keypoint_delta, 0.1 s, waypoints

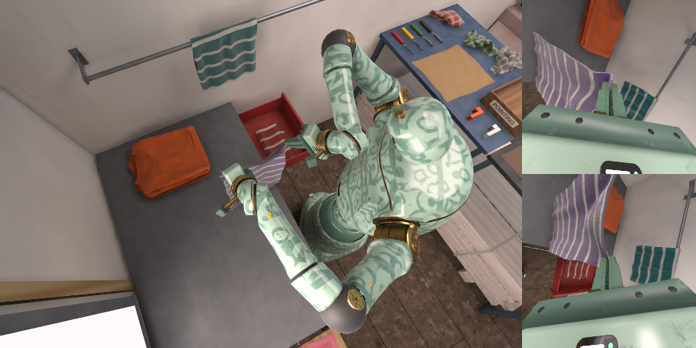R 99 739 401, -68 66 34, -59 -75 29, 3. L -100 741 300, -45 66 59, -41 -75 53, 3. Base. Camera 1996, 1 93 37, 100 -1 0

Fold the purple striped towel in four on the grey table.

R501515474523518497526528498 L506515482517529483515518485 B500500500
